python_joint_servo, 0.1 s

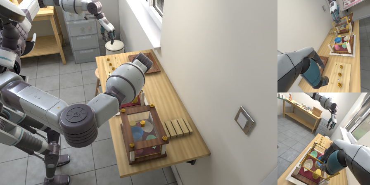R joints 119 51 -95 101 123 -59 -47, 671 -110 246, -6 6 -100, 1 100 6, 0, tips 21 48 153, 33 67 155, 9 68 154. L joints 134 82 -110 115 101 -51 -17, 621 381 238, 0 0 -100, -71 71 0, 19, tips 21 -31 153, 23 -86 155, 9 -55 93. Torso joints 460. Base. Camera 479 -1037 1067, 19 69 -70, 97 -25 1
right.servo_j([2.074, 0.882, -1.664, 1.770, 2.147, -1.031, -0.826])
right.gripper.move(0.000)
right.move_thumb(0.021, 0.048, 0.153)
right.move_index(0.033, 0.067, 0.155)
right.move_middle(0.009, 0.068, 0.154)
left.servo_j([2.331, 1.438, -1.925, 2.006, 1.769, -0.898, -0.289])
left.gripper.move(0.019)
left.move_thumb(0.021, -0.031, 0.153)
left.move_index(0.023, -0.086, 0.155)
left.move_middle(0.009, -0.055, 0.093)
torso.move(0.460)
base.move(0.000, 0.000, 0.000)

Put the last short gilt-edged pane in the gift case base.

right.servo_j([2.070, 0.881, -1.664, 1.769, 2.141, -1.026, -0.828])
right.move_thumb(0.022, 0.056, 0.151)
right.move_index(0.033, 0.063, 0.153)
right.move_middle(0.009, 0.064, 0.153)
left.move_index(0.022, -0.085, 0.155)
left.move_middle(0.009, -0.054, 0.092)
